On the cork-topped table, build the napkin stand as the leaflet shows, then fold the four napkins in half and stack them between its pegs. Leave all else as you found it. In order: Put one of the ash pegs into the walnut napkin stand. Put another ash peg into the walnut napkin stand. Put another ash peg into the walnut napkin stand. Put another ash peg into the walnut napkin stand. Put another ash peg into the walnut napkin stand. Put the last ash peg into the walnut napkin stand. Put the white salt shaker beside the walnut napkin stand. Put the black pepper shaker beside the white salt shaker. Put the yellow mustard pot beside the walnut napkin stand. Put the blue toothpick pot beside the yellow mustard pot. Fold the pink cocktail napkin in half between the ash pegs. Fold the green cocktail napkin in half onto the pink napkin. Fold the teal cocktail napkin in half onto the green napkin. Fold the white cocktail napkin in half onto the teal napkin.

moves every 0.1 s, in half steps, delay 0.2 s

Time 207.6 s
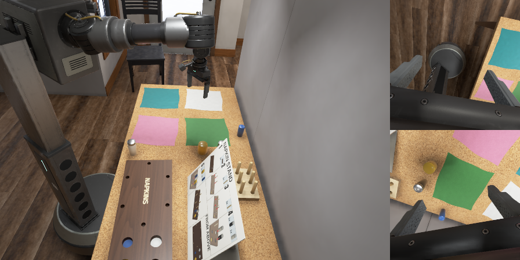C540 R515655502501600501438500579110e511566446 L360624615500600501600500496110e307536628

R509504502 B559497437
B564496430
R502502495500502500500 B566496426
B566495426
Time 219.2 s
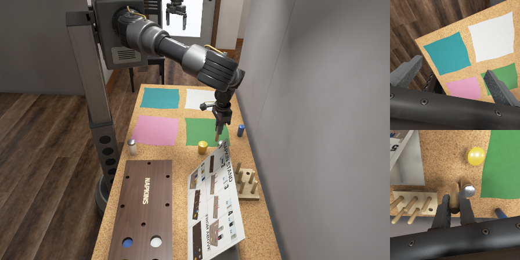C540 R535684465500600500470500595015e522583415 L479625637500600500584500446110e435536675

R408498486500490500500
R421500468501490502500
R433504449501492502500
R445506431501494502500
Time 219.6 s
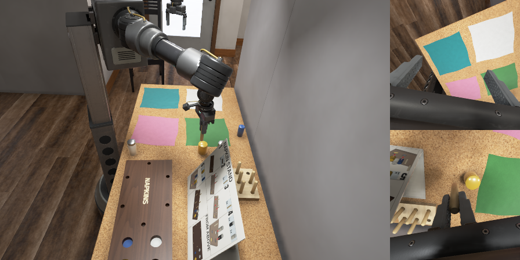C540 R518684462500600500463500593015e516584409 L479624637500600500584500446110e434536675

R452508419500494500500
R456508413500494500500
R456508413500494500500
R455508415500494500500
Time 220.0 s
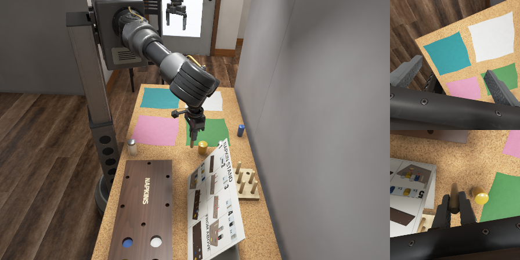C540 R508685448500600500459499591015e499585396 L479624637500600500584500446110e434536675

R456510417
R458512414497496499500
R462514412497496499500
R468518411
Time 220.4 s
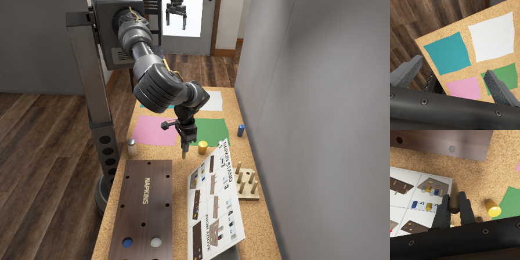C540 R500687432500600500456500590015e478582386 L479624637500600500584500446110e434536675

R470522410
R473524411e422490488
R474524410500500500500e429496489
R476524413
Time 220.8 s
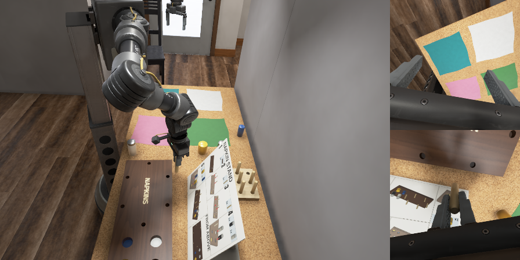C540 R493691415500600500455500589015e462579382 L479624637500600500584500446110e434536675

R477522415
R478520426
R484516441
R488510459
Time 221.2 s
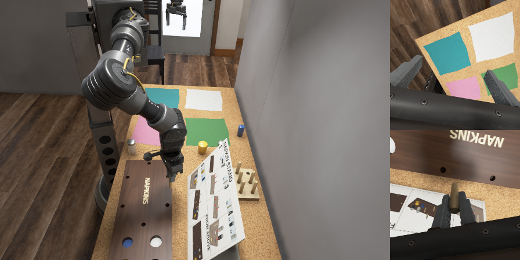C540 R489695399500600500455500589015e452579382 L479624637500600500584500446110e434536675

R494506474
R498502487
hold
R500500500
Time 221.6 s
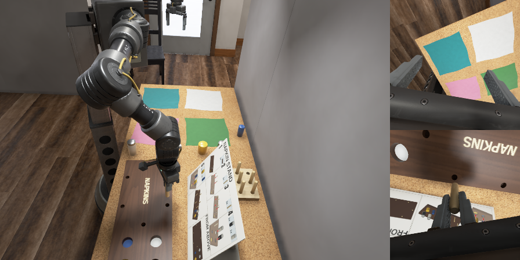C540 R487697393500600500455500589015e451578382 L479624637500600500584500446110e434536675

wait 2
R500504500
R498510501
R498518501
R500528500e510518502
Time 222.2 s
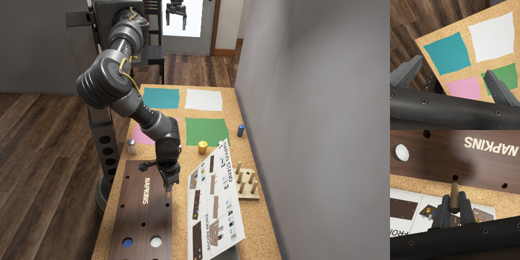C540 R487698392500600500455500589015e451578382 L479624637500600500584500446110e434536675

R500538500
R500544500
R500542500
R502534499e573494508
